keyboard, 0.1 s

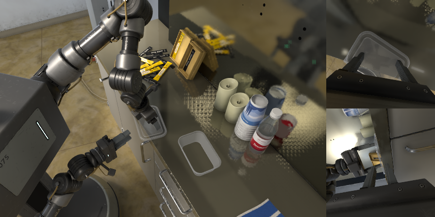R -142 817 539, 75 0 66, 0 100 0, 26. L -52 802 610, 23 96 18, 62 0 -79, 90. Camera 821, 0 77 64, 100 0 0

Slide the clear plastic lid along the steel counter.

L> d1 r10
